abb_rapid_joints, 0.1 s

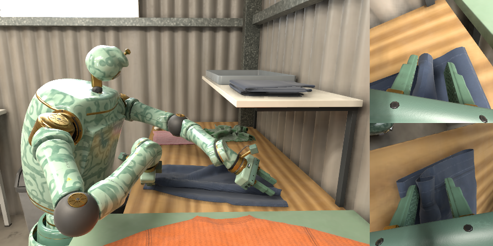R joints 78 49 -69 136 -108 71 -134, 371 -40 800, -18 68 -71, -15 70 70, 40. L joints 99 -10 -90 46 44 -72 -112, 799 -49 805, 84 5 -54, -21 -89 -42, 40. Torso joints 135. Base. Camera 664 -946 1229, -17 96 -23, 98 18 0
T_ROB_R: MoveAbsJ [78.0,48.6,-69.3,135.7,-108.4,71.4,-134.1], vmax, fine, tool0;
T_ROB_R: g_MoveTo 39.7;
T_ROB_L: MoveAbsJ [98.7,-9.7,-89.5,45.5,44.3,-71.8,-111.8], vmax, fine, tool0;
T_ROB_L: g_MoveTo 40.3;
Set_torso [134.6];
Set_base [0.0,0.0,0.0];

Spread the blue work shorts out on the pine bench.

T_ROB_R: MoveAbsJ [81.5,49.1,-69.1,136.3,-108.0,75.3,-133.6], vmax, fine, tool0;
T_ROB_R: g_MoveTo 44.8;
T_ROB_L: MoveAbsJ [99.0,-7.8,-88.1,50.0,44.8,-73.7,-108.9], vmax, fine, tool0;
T_ROB_L: g_MoveTo 45.4;
Set_base [0.0,-0.1,0.0];
